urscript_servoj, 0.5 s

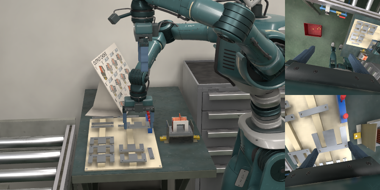R joints 85 43 -114 104 -103 68 -25, 424 -208 65, 0 -7 -100, -100 0 0, 96. L joints 134 46 -110 96 -59 100 -133, 430 234 442, 0 0 -100, 0 -100 0, 110. Torso joints 483. Base. Camera 515 1585 788, -6 -95 -31, -100 6 -1
servoj([1.4874, 0.7527, -1.9869, 1.8158, -1.7948, 1.1891, -0.4412]) # right
rq_move(33) # right
servoj([2.3451, 0.8015, -1.9208, 1.6730, -1.0287, 1.7475, -2.3146]) # left
rq_move(0) # left
set_torso([0.483])
set_base([0.000, 0.000, 0.0000])

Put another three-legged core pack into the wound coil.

servoj([1.5039, 0.6289, -1.9572, 2.0910, -1.8453, 1.3013, -0.0543]) # right
rq_move(56) # right
servoj([2.3464, 0.8008, -1.9202, 1.6714, -1.0279, 1.7492, -2.3151]) # left
set_torso([0.482])
set_base([0.000, 0.000, -0.0001])
